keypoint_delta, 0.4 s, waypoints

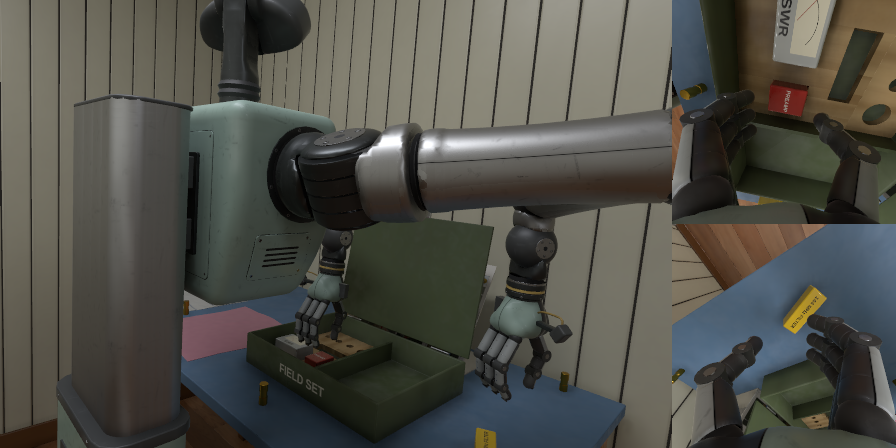R 321 319 693, 0 100 1, -93 0 -36, 51, tips 0 -35 145, 23 34 147, 0 34 147, -23 34 147. L -7 367 970, -8 99 -9, 66 12 74, 68, tips 0 45 145, 23 -41 147, 0 -41 147, -23 -41 146. Base. Camera 1266, 1 11 99, 100 -7 0

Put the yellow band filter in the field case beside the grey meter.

R477524496510500463493499535t500498500i500500500m500500500r500500500 L454463565504498503508505511t500498500i500499500m500500500r500499500 B500500500
